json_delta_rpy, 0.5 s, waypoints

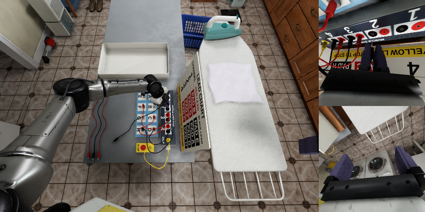R 355 -376 477, 0 0 -100, 0 -100 0, 94. L 512 73 102, -9 -45 -89, 98 -22 1, 10. Head 17 69. Camera 213 16 850, 34 11 -93, 30 -96 0

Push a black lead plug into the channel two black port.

{"right": {"position": {"x": 0.4, "y": 0.2, "z": 0.2}, "rotation": {"roll": 0.1, "pitch": 0.0, "yaw": 0.0}}, "left": {"position": {"x": -0.2, "y": -0.5, "z": -18.6}, "rotation": {"roll": -0.1, "pitch": 0.5, "yaw": 0.5}, "grip": 0.00}, "head": {"pan": 0.1, "tilt": 0.0}}
